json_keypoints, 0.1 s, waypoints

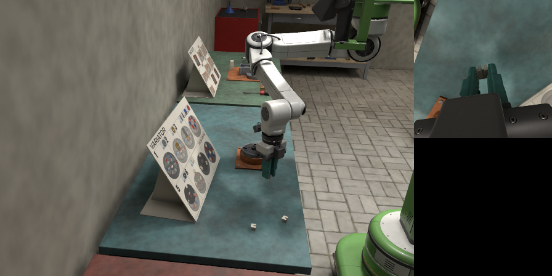R 634 350 109, 0 0 -100, 71 71 1, 17. Base. Camera 688 1459 799, 13 -88 -46, -99 -15 1
{"arm": {"points": [634.0, 349.7, 229.0, 621.2, 337.2, 108.9, 647.4, 363.5, 109.1]}, "base": [0.0, 0.0, 0.000]}

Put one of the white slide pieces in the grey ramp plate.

{"arm": {"points": [649.4, 227.5, 235.0, 641.7, 220.7, 115.0, 656.8, 234.4, 115.0]}, "base": [-0.1, -0.5, 0.000]}
